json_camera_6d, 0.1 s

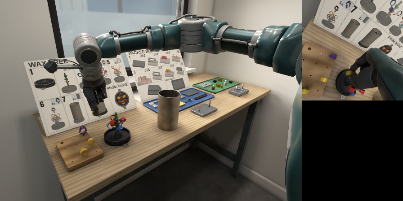R -192 40 616, 20 96 20, -40 -11 91, 0, tips 15 42 124, 19 51 125, 6 45 63, -10 43 56, -22 42 51. Camera 414, 2 -91 -41
{"arm": {"position": [-0.192, 0.040, 0.616], "rotation": [-0.897, 0.260, -0.358, -0.395, -0.108, 0.912], "gripper": 0.000, "thumb": [0.015, 0.042, 0.124], "index": [0.019, 0.051, 0.125], "middle": [0.006, 0.045, 0.063], "ring": [-0.010, 0.043, 0.056], "little": [-0.022, 0.042, 0.051]}}

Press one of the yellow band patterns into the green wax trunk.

{"arm": {"position": [-0.168, 0.038, 0.628], "rotation": [-0.880, 0.353, -0.319, -0.370, -0.086, 0.925], "gripper": 0.000, "thumb": [0.017, 0.055, 0.119], "index": [0.019, 0.039, 0.120], "middle": [0.007, 0.044, 0.063], "ring": [-0.010, 0.042, 0.056], "little": [-0.021, 0.041, 0.052]}}
